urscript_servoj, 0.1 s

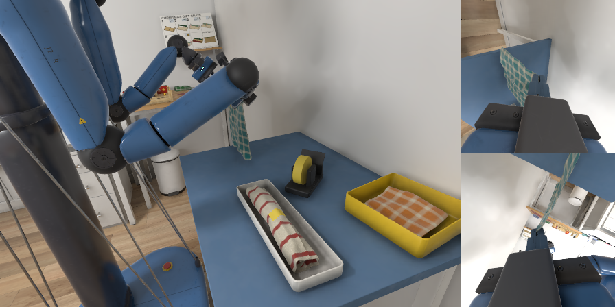R joints -7 0 114 60 -83 81, 466 27 246, 21 90 -39, -80 -7 -59, 2. L joints 14 -10 140 16 -90 72, 463 246 247, 67 -12 -73, 72 -13 68, 2. Torso joints 712. Base. Camera 275 -685 397, 18 89 -42, 97 -24 -10
servoj([-0.1258, 0.0064, 1.9984, 1.0558, -1.4479, 1.4122]) # right
rq_move(250) # right
servoj([0.2434, -0.1684, 2.4497, 0.2855, -1.5782, 1.2561]) # left
rq_move(250) # left
set_torso([0.712])
set_base([0.000, 0.000, 0.0000])

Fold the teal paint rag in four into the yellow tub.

servoj([-0.1216, 0.0115, 1.9555, 1.0661, -1.4420, 1.4324]) # right
rq_move(255) # right
servoj([0.2389, -0.1659, 2.4167, 0.2739, -1.5670, 1.2456]) # left
rq_move(255) # left
set_base([0.000, 0.000, 0.0005])
